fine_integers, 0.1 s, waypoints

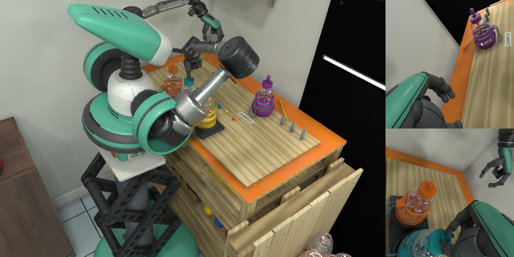R 368 147 1079, 1 2 -100, 64 77 2, 4, tips 15 33 124, 16 59 126, 6 44 66, -10 42 59, -22 41 53. L 630 328 1095, 0 0 -100, -64 77 0, 40, tips 15 -19 124, 23 -74 125, 6 -74 125, -10 -40 66, -21 -39 59. Base. Camera -330 -858 1848, 44 61 -66, 82 -57 2
36827,14734,107903,10612,29532,340,371,1546,3297,12430,1571,5945,12561,623,4391,6563,-1008,4161,5850,-2171,4079,5304,63014,32757,109515,10718,-29524,40,3991,1531,-1930,12428,2341,-7400,12533,627,-7441,12501,-985,-3991,6640,-2097,-3891,5945,0,0,0

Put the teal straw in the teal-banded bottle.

36851,14721,107361,10648,29580,259,0,1630,3960,12266,1666,5183,12358,612,4407,6514,-1016,4158,5843,-2103,4061,5244,62987,32725,109587,10720,-29525,40,4002,1529,-1954,12427,2343,-7476,12530,594,-7530,12479,-972,-4008,6600,-2141,-3961,5980,25,11,1
